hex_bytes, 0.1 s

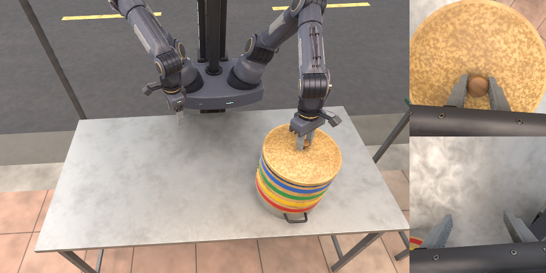R -129 733 747, 0 100 0, -46 0 89, 80. L 320 726 584, 10 98 -16, -84 0 -54, 31. Base. Camera 1796, -2 76 65, 100 2 0

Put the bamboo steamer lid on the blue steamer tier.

8008008008008008004578027FF817800800800FFF800800800
